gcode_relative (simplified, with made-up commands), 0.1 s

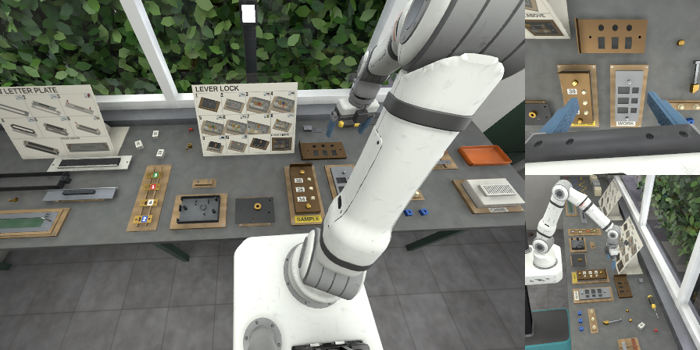R 476 -172 239, 0 0 -100, 7 -100 0, 105. Base. Camera -8 146 742, 54 -4 -84, -7 -100 0

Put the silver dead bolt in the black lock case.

G91 G1 X17.7 Y0.5 Z-9.2 A0.0 B0.1 C5.5 S65.0
